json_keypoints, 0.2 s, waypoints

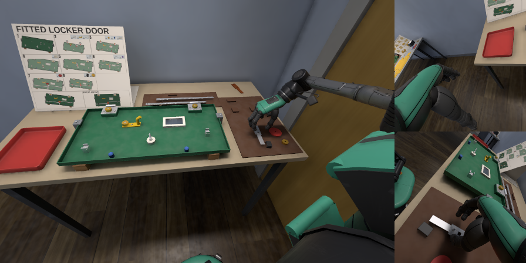R 403 -537 53, -9 4 -99, 43 90 0, 40, tips 15 20 124, 24 74 125, 6 75 125, -10 40 66, -21 39 59. L 399 399 260, 1 -1 -100, -94 -34 -1, 96, tips 15 12 123, 21 -106 124, 4 -106 125, -13 -107 122, -28 -104 102. Base. Head -30 40. Camera 117 -42 499, 60 -38 -70, -49 -87 5
{"right": {"points": [413.9, -542.3, 171.9, 389.9, -564.4, 52.6, 415.9, -510.5, 52.4], "thumb": [15.1, 19.6, 124.2], "index": [23.7, 74.3, 125.2], "middle": [6.0, 74.7, 124.9], "ring": [-9.7, 40.2, 65.7], "little": [-21.0, 39.4, 59.2]}, "left": {"points": [397.9, 399.5, 379.7, 344.4, 378.9, 259.3, 453.3, 418.7, 260.0], "thumb": [15.1, 12.0, 123.1], "index": [21.1, -105.7, 124.2], "middle": [4.0, -106.2, 125.3], "ring": [-12.5, -106.9, 121.5], "little": [-28.1, -104.4, 102.2]}, "base": [0.0, 0.0, 0.000], "head": [-0.518, 0.692]}

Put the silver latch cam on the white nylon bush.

{"right": {"points": [422.8, -547.1, 161.9, 398.6, -569.5, 42.7, 424.6, -515.3, 42.3], "thumb": [14.9, 19.6, 124.4], "index": [23.7, 74.0, 125.5], "middle": [6.0, 74.4, 125.1], "ring": [-9.9, 40.3, 65.4], "little": [-21.5, 39.5, 57.9]}, "left": {"points": [397.8, 399.4, 380.3, 344.3, 378.9, 259.9, 453.2, 418.7, 260.6]}, "base": [-0.3, 0.2, 0.000], "head": [-0.505, 0.680]}
